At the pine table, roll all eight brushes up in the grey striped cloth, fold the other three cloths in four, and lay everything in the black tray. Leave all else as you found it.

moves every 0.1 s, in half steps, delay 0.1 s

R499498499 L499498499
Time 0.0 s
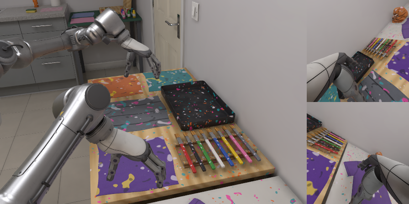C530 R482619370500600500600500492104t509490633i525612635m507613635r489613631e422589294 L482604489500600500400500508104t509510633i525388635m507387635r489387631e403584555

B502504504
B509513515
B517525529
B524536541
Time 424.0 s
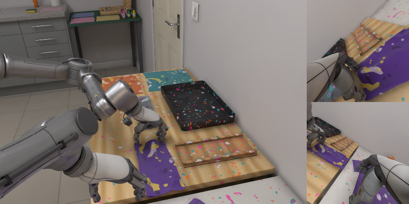C530 R471622361497599514597500522077t511504634i525598636m506598635r489598632e426544268 L488650445486598511405490469073t512492634i525402635m507403635r489406632e416604504

L496500501r500502500
L496496501499502501500t500501500
L497486503497506500500t500502500m500499500r500497500
L499476501497508497500m500499500r500496500
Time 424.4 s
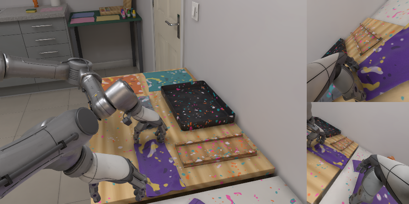C530 R471622361497599514597500522077t511504634i525598636m506598635r489598632e426544268 L487650445486598510405489470072t512492634i525403635m507405635r489409632e416604504

L499470501497512497500r500495500
L497474500497516497500
L497482500497518497500
L497488497496518498500i500501500
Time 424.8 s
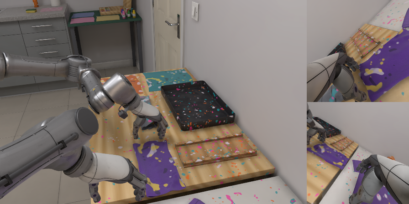C530 R471622361497599514597500522077t511504634i525598636m506598635r489598632e426544268 L488644445489599510402491482073t511493634i525404635m507404635r489404632e414601508

L499490496497520500500
L500490492497524500500
L500488489496526498500
L499490487496528498500i500501500r500501500
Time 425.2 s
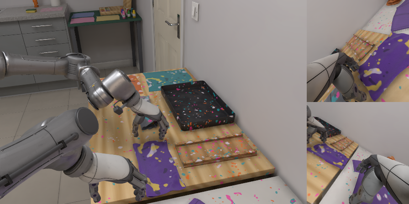C530 R471622361497599514597500522077t511504634i525598636m506598635r489598632e426544268 L488643444491599509400491496073t511494634i525405635m507404635r489404632e414600509

L500492486496530498500t500496500i500504500m500502500
L502492482494532500500t500500499i500500501m500501500e497488508
L500492480494532500500i500499500e498488507
L500490480494534500500t500501500e500488506
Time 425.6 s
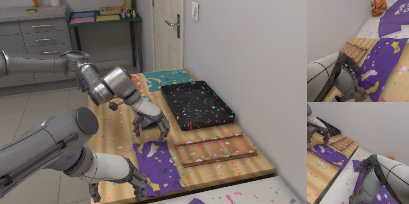C530 R471622361497599513597500522077t511504634i525598636m506598635r489598632e426544268 L489641440493599508402492519070t512492634i525406636m507405635r489404632e413598511

L502492479494534500500
L503492477494536500500
L502492476494536500500
L503492477496536498500i500501500
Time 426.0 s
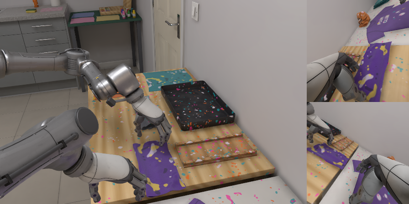C530 R471622361497599513597500522077t511504634i525598636m506598635r489598632e426544268 L490640434495600506412493547071t511493634i525405635m507405635r489404632e413595512

L503494475494536500500
L503494475494534500500
L502494476494534500500
L503494477494534500500r500501500
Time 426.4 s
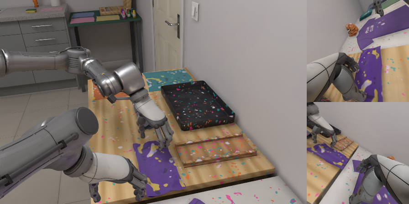C530 R471622361497599513597500522077t511504634i525598636m506598635r489598632e426544268 L491639429497600504425495566071t511493634i525406635m507405635r489404632e415594510

L503494477494534500500
L502494479496532498500
L500496480496530498500
L500496480497528500500
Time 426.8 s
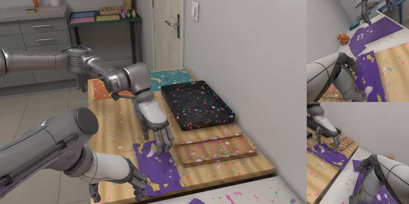C530 R471622361497599513597500522077t511504634i525598636m506598635r489598632e426544268 L492638424498600502443497582071t511493634i525406635m507405635r489405632e418592507

L502496482497526500500
L502496484497524500500t500499500m500501500
L502496487497522500500
L500496489497518500500
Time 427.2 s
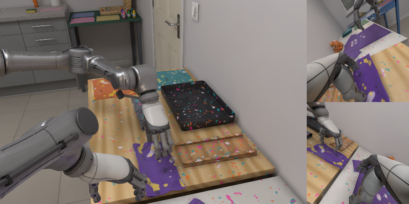C530 R471622361497599513597500522077t511504634i525598636m506598635r489598632e426544268 L493638420498600500460499592070t512492634i525406635m507406635r489405632e420591503

L499498490497516500500
L499502493497514500500
L499506496499512499500e509500486
L497514497500510500500
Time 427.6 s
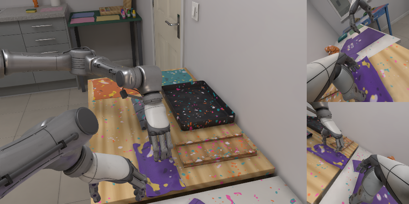C530 R471622361497599513597500522077t511504634i525598636m506598635r489598632e426544268 L493638418498600499471501596070t512492634i525406635m507406635r489405632e422591500

L497520497500510500500
L497520497499508499500
L499516499499504499500
L497510500500502500500
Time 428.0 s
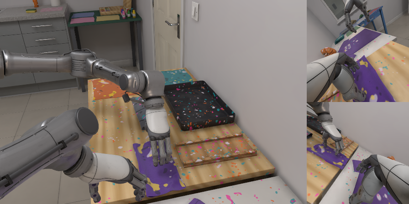C530 R471622361497599514597500522077t511504634i525598636m506598635r489598632e426544268 L493642417498600498477501597070t512492634i525406635m507406635r489405632e423593498

L499504501500502500500
hold
hold
hold
L497504500
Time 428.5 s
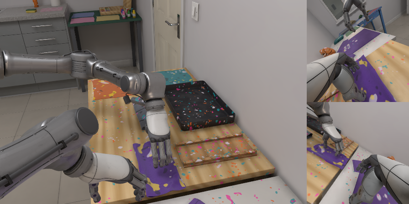C530 R471622361497599514597500522077t511504634i525598636m506598635r489598632e426544268 L494644417498600498478501598070t512492634i525406635m507406635r489405632e423594498

L497512500
L499520501
L499524501
L497522500
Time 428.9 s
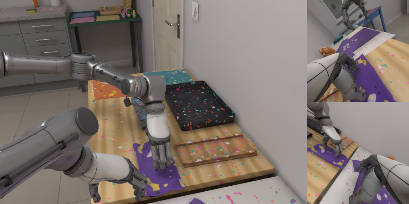C530 R471622361497599514597500522077t511504634i525598636m506598635r489598632e426544268 L494647417498600498478501598070t512492634i525406635m507406635r489405632e423595497

L497516500501500499500
hold
hold
L497498503
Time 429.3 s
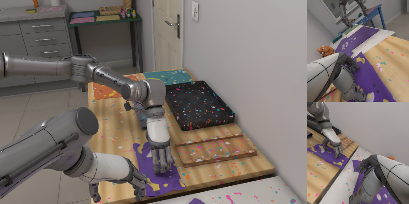C530 R471622361497599513597500522077t511504634i525598636m506598635r489598632e426544268 L494650417498600499478500598070t512492634i525406635m507406635r489405632e423597497

hold
hold
L497500500
L497502500
L497502500
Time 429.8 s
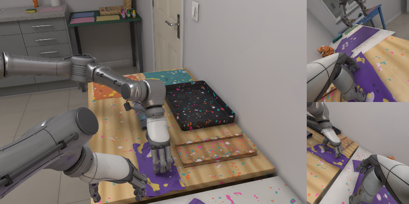C530 R471622361497599513597500522077t511504634i525598636m506598635r489598632e426544268 L494650417498600499478501598070t512492634i525406635m507406635r489405632e423597497

L499502501
L499502501
L496502501
L496504501
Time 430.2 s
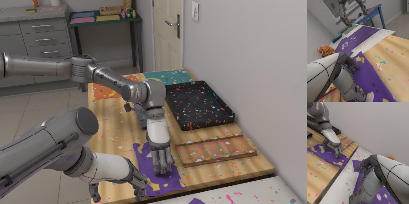C530 R471622361497599514597500522077t511504634i525598636m506598635r489598632e426544268 L494651417498600499478501598070t512492634i525406635m507406635r489405632e423598497

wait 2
L499504501t500499500i500503500m500502500r500501500
L497504503t500497500m500501500r500505500
L497504506t501489500i500507500m500503500r500506500
L496504507t501478498i499511500m500507500r500506500
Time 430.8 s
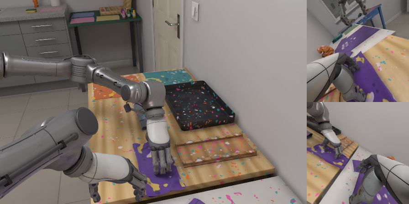C530 R471622361497599514597500522077t511504634i525598636m506598635r489598632e426544268 L494651417499600499478501598069t512492634i525408635m507407635r489407632e423598496

L496504507t502469495i499516499m500510499r500504500
L497506506t502472495i499516498m500511499r500505500
L497504506t500487497m500510499r500508500
L496504507t498500501i500506500m500508501r500510500
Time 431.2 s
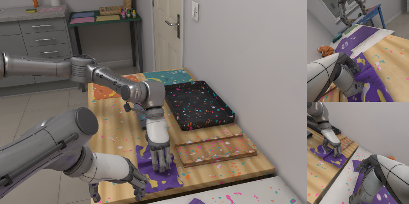C530 R471622361497599514597500522077t511504634i525598636m506598635r489598632e426544268 L493651418499600499478501598029t516464631i524422634m507416634r489413632e422598497

L496502507t498505502r500509500
L497502508t497508502i501498501m500501501r500504500
L497504508t498510502i501496501r500499500
L497504508t497514502i501491501m500496501r500494500
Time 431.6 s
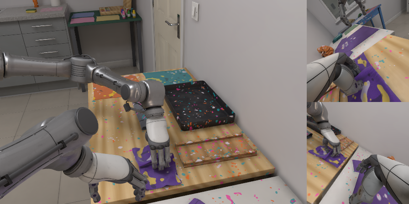C530 R471622361497599514597500522077t511504634i525598636m506598635r489598632e426544268 L493651419499600499478501598024t516465632i524428634m507423634r489424632e422598498

L496504507t498509502i501495501m500499501r500498500
L496506507t498509502i500495501m500499501r500499500
L496506507t499503501i500500501m500501500r500503500
L496506510t500499500i500501500r500504500
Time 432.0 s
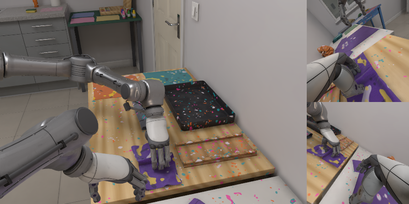C530 R471622361497599514597500522077t511504634i525598636m506598635r489598632e426544268 L493651419499600499478501598037t514475634i525422635m507421635r489420632e422598498

Lt500493499i500504499m500502500r500506500
L496506510t501487497i499508498m500504499
Lt501481495i499511497m500506498
L496506507t502476492i499514497m500508498r500502500
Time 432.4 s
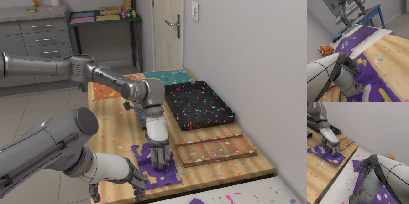C530 R471622361497599513597500522077t511504634i525598636m506598635r489598632e426544268 L493651421499600499478501598030t515470633i525425635m507422635r489426632e421598499

L496504507t501481494i499511497m500507499
L496504507t500487496i499509498m500506500r500503500
L496504507t499491497i499508498m500505500r500504500
L496504507t499492497r500505500
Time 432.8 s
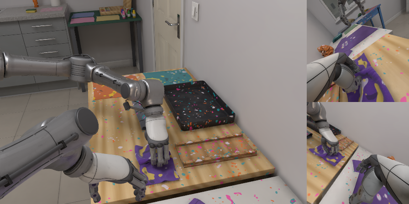C530 R471622361497599514597500522077t511504634i525598636m506598635r489598632e426544268 L493652421499600499478501598003t519451628i524435633m507430633r489428632e421599500

L496506507t499492497i500509498m500505499r500504500
L497506508t499492497r500503500
L497506508t500490496i499511497m499505499r500502500
L497506508t500489496i499512497m499505499r500502500
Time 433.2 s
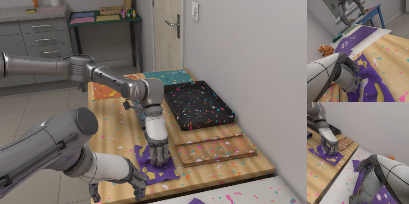C530 R471622361497599514597500522077t511504634i525598636m506598635r489598632e426544268 L492652422499600499478501598001t519451629i524435634m507433633r489433632e420599500

L496508510t500488495m499505499
L496508510t500487495i499513496m500506499r500502500
L496506510t500486494i498514495m500507498r500502500
Lt501485494r500502500
